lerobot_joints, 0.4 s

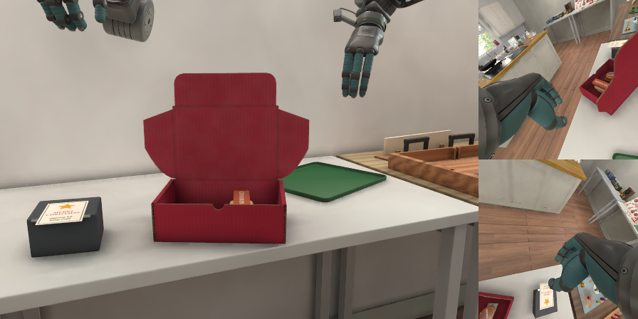R joints 6 13 -36 129 7 -105 21, 358 -61 1211, -24 -9 -97, 91 33 -26, 40, tips 15 19 124, 21 74 125, 4 75 125, -12 75 122. L joints -44 46 -90 116 -80 -93 128, -122 144 1085, 5 -9 -99, -95 -31 -2, 30, tips 15 -25 124, 21 -69 126, 4 -69 125, -12 -70 122. Torso joints 691. Base. Camera 744 530 1145, -76 -61 -22, -62 78 -1
{"right_j1.pos": 5.6, "right_j2.pos": 12.8, "right_j3.pos": -35.9, "right_j4.pos": 129.4, "right_j5.pos": 7.2, "right_j6.pos": -105.1, "right_j7.pos": 21.2, "right_grip.pos": 42, "right_thumb_x.pos": 15.3, "right_thumb_y.pos": 19.4, "right_thumb_z.pos": 123.9, "right_index_x.pos": 21.0, "right_index_y.pos": 74.3, "right_index_z.pos": 124.9, "right_middle_x.pos": 4.1, "right_middle_y.pos": 74.6, "right_middle_z.pos": 124.9, "right_ring_x.pos": -12.5, "right_ring_y.pos": 75.2, "right_ring_z.pos": 121.8, "left_j1.pos": -43.9, "left_j2.pos": 46.4, "left_j3.pos": -89.8, "left_j4.pos": 115.5, "left_j5.pos": -80.3, "left_j6.pos": -93.0, "left_j7.pos": 128.3, "left_grip.pos": 31, "left_thumb_x.pos": 15.0, "left_thumb_y.pos": -24.5, "left_thumb_z.pos": 124.4, "left_index_x.pos": 20.8, "left_index_y.pos": -69.3, "left_index_z.pos": 125.7, "left_middle_x.pos": 4.1, "left_middle_y.pos": -69.4, "left_middle_z.pos": 125.4, "left_ring_x.pos": -12.4, "left_ring_y.pos": -69.9, "left_ring_z.pos": 121.6, "t1.pos": 690.9, "forward.pos": 0.0, "left.pos": 0.0, "turn_left.pos": 0.0}

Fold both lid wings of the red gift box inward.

{"right_j1.pos": 5.4, "right_j2.pos": 12.8, "right_j3.pos": -35.8, "right_j4.pos": 129.5, "right_j5.pos": 7.2, "right_j6.pos": -104.9, "right_j7.pos": 21.2, "right_grip.pos": 42, "right_thumb_x.pos": 14.5, "right_thumb_y.pos": 18.4, "right_thumb_z.pos": 123.9, "right_index_x.pos": 20.9, "right_index_y.pos": 74.5, "right_index_z.pos": 125.0, "right_middle_x.pos": 4.0, "right_middle_y.pos": 74.9, "right_middle_z.pos": 124.9, "right_ring_x.pos": -12.5, "right_ring_y.pos": 75.0, "right_ring_z.pos": 121.8, "left_j1.pos": -43.9, "left_j2.pos": 46.4, "left_j3.pos": -89.9, "left_j4.pos": 115.5, "left_j5.pos": -80.3, "left_j6.pos": -93.0, "left_j7.pos": 128.3, "left_grip.pos": 31, "left_thumb_x.pos": 15.1, "left_thumb_y.pos": -24.5, "left_thumb_z.pos": 124.5, "left_index_x.pos": 20.9, "left_index_y.pos": -68.4, "left_index_z.pos": 125.2, "left_middle_x.pos": 4.1, "left_middle_y.pos": -69.4, "left_middle_z.pos": 125.1, "left_ring_x.pos": -12.5, "left_ring_y.pos": -69.7, "left_ring_z.pos": 121.6, "t1.pos": 690.9, "forward.pos": 37.4, "left.pos": -22.7, "turn_left.pos": 8.8}
